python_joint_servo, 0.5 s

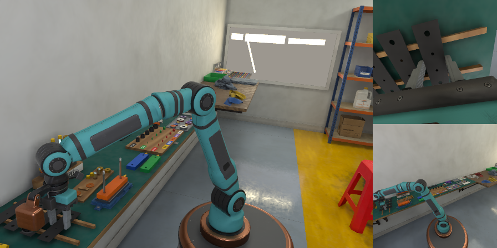R joints -32 21 88 0 72 -35, 729 422 823, 0 0 -100, -92 39 0, 43. Base. Camera 435 1218 1442, -11 -94 -32, -99 9 6
arm.servo_j([-0.563, 0.361, 1.529, -0.002, 1.252, -0.608])
arm.gripper.move(0.043)
base.move(0.000, 0.000, 0.000)

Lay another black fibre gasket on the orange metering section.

arm.servo_j([-0.556, 0.312, 1.456, -0.001, 1.374, -0.616])
arm.gripper.move(0.039)
